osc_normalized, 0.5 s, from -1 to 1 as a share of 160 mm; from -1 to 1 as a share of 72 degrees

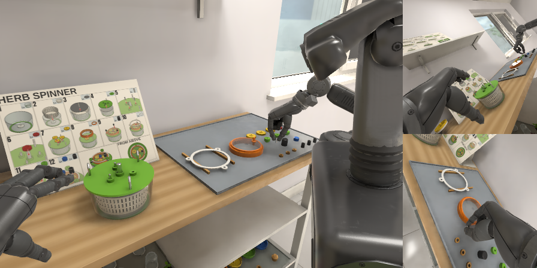R 209 -508 86, 0 -1 -100, 100 -1 0, 0, tips 15 39 124, 16 56 125, 7 44 69, -10 41 61, -21 41 55. L 502 157 182, 15 -75 -64, -12 63 -76, 96, tips 15 12 123, 21 -106 124, 4 -106 125, -13 -107 122, -28 -104 102. Base. Camera 182 385 467, 30 -86 -40, -94 -34 2

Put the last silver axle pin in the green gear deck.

[0.464, 0.552, 0.125, 0.002, 0.000, -0.094, 1.00, 0.000, 0.000, 0.000, 0.000, 0.000, 0.000, 0.000, 0.000, 0.000, 0.000, 0.000, 0.000, 0.000, 0.000, 0.000, 0.001, 0.002, -0.001, 0.000, 0.000, 0.000, -1.00, 0.000, 0.000, 0.000, 0.000, 0.000, 0.000, 0.000, 0.000, 0.000, 0.000, 0.000, 0.000, 0.000, 0.000, 0.000, 0.000, 0.000, 0.000]
